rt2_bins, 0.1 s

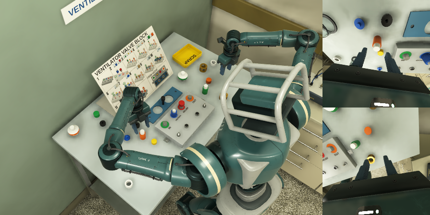R 440 -303 151, 0 -1 -100, 9 -100 1, 41. L 442 209 85, -26 1 -97, -1 -100 0, 52. Base. Camera -213 564 1299, 47 -33 -82, -59 -81 -1

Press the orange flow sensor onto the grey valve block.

0 128 128 128 128 128 128 159 128 128 120 128 128 128 133 128 128 128
